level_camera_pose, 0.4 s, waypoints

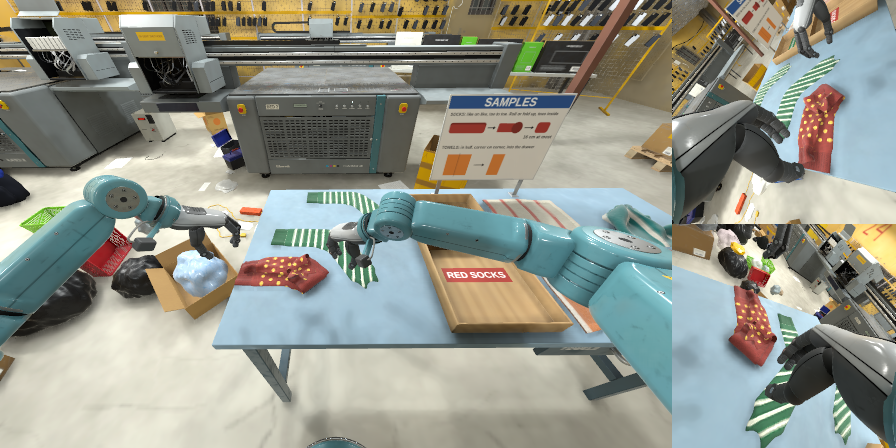R 18 451 366, -1 100 0, -71 0 70, 36, tips 15 21 125, 21 72 125, 4 72 125. L -282 410 369, -1 100 0, -73 0 -68, 46, tips 15 -16 125, 21 -77 125, 5 -77 125. Base. Head 0 42. Camera 1384, 0 67 74, 100 0 0
R504613342499600500429500570036t500500500i500500500m500500500 L430602342499600500427500432046t500500500i500500500m500500500 B500500500 E500500

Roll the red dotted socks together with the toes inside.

R503613342500600500429500570037m500501500 L429603343500600500427500432046 B522575500 E501499
